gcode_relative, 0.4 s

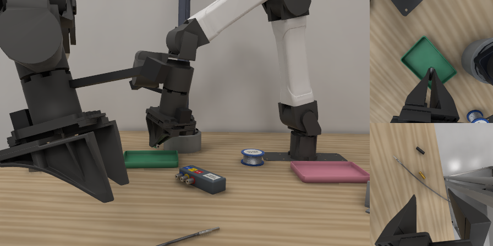R 522 -56 958, 14 27 -95, 99 -1 14, 75. L 118 -61 899, -12 -19 -97, -65 75 -7, 9. Camera 920 43 1119, -98 -4 -21, -4 100 0

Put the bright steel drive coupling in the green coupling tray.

T2 G91 G1 X-2.4 Y-5.0 Z-5.2 A-0.5 B-0.4 C-0.8 S4.4
